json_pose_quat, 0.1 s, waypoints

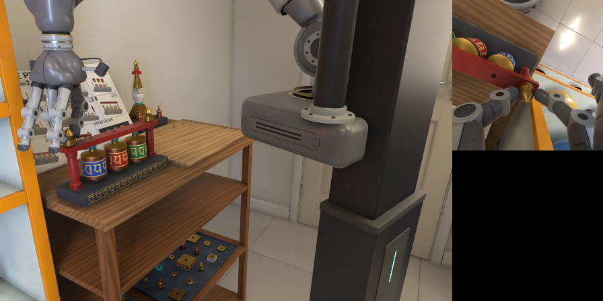R 398 455 173, -3 4 -100, -66 75 5, 22, tips 0 -25 176, 30 97 176, 0 20 178, -30 103 173. Base. Camera -381 669 396, 71 -62 -34, -65 -76 2
{"arm": {"position": [0.398, 0.455, 0.173], "rotation": [0.007, 0.355, -0.935, -0.022], "gripper": 0.022, "thumb": [0.000, -0.025, 0.176], "index": [0.030, 0.097, 0.176], "middle": [0.000, 0.020, 0.178], "ring": [-0.030, 0.103, 0.173]}, "base": [0.000, 0.000, 0.000]}

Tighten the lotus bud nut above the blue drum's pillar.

{"arm": {"position": [0.399, 0.455, 0.173], "rotation": [0.010, 0.460, -0.888, -0.021], "gripper": 0.026, "thumb": [0.000, -0.027, 0.176], "index": [0.030, 0.099, 0.175], "middle": [0.000, 0.023, 0.178]}, "base": [0.000, 0.000, -0.001]}
